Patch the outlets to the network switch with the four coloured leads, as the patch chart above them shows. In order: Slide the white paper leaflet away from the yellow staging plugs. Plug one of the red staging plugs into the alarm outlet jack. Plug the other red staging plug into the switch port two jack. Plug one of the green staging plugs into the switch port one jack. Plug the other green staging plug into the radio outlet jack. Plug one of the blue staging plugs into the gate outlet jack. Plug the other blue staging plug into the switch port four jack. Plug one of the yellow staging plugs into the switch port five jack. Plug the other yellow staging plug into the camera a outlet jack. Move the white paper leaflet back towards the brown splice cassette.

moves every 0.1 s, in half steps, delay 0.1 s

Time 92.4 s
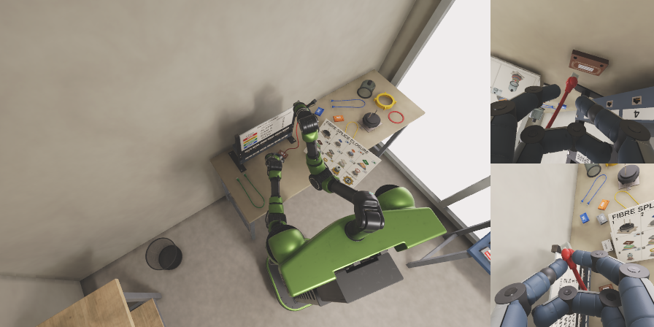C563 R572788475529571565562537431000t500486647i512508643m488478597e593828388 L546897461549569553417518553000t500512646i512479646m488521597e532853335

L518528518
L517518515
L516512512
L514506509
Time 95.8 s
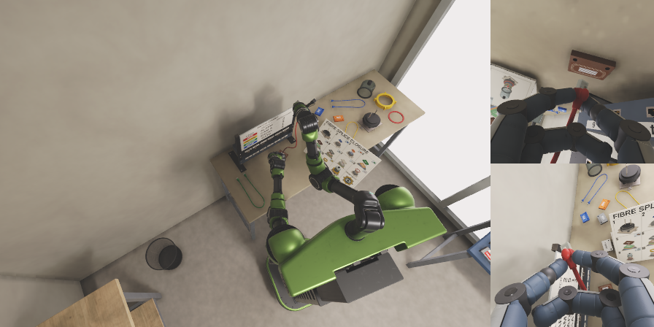C563 R572788475529571565564536432000t500486647i512508643m488478597e593828389 L551902466548569554417515554000t500516648i512495641m488521597e534849341

R471518506495478487500 L484490488522510524500
R467524508495474487500 L480488486525514527500
R469532509494472486500 L478490485526516528500
R472538507495472487500 L476490486525516530500
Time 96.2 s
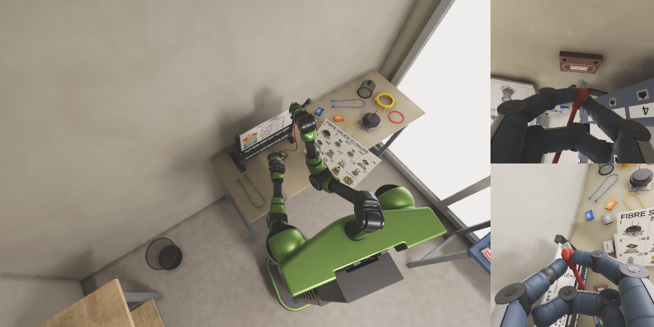C563 R566792477525570566575529440000t500486647i512508643m488478597e593828388 L547901465542568560421496561000t500516648i512495641m488521597e534852335

R478544505496470485500 L476492486525516532500
R483550503495470487500 L474494485524516534500
R488554501495470487500 L475494483524518534500
R493558501497470488500 L475496483521518535500
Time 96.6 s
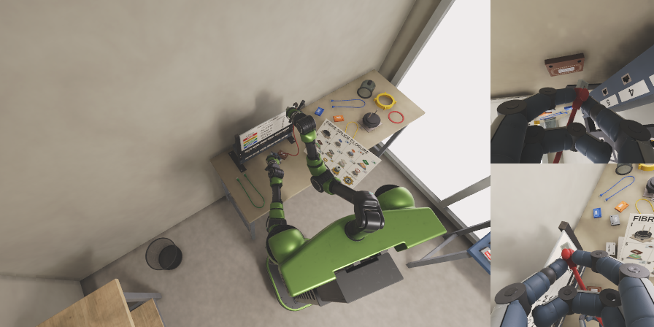C563 R562800478520570568587520454000t500486647i512508643m488478597e595831387 L543900463535567566431471566000t500516648i512495641m488521597e533856329

R496562498497470488500 L472496484521518535500
R498564499496470489500 L474496485519518534500
R500564500495468491500 L472498484518520536500
R500568500497468492500 L472498484517520535500
